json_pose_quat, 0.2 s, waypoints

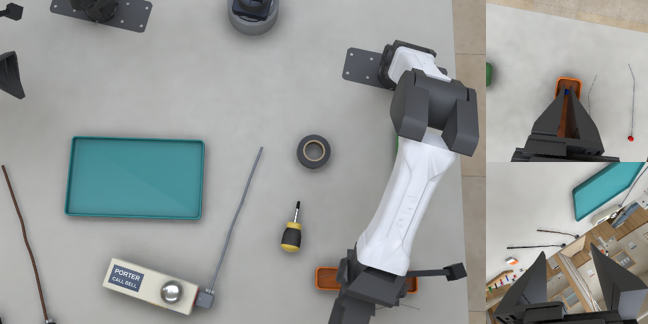R 311 -363 926, 66 42 -62, -18 89 41, 75. L 445 385 823, -7 40 -92, 99 15 -1, 9. Camera 505 104 1782, -20 -5 -98, -24 97 0
{"right": {"position": [0.311, -0.363, 0.926], "rotation": [0.368, -0.004, 0.901, 0.232], "gripper": 0.075}, "left": {"position": [0.445, 0.385, 0.823], "rotation": [0.158, -0.638, -0.742, -0.132], "gripper": 0.009}}

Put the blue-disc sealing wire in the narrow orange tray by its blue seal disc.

{"left": {"position": [0.445, 0.385, 0.821], "gripper": 0.006}}
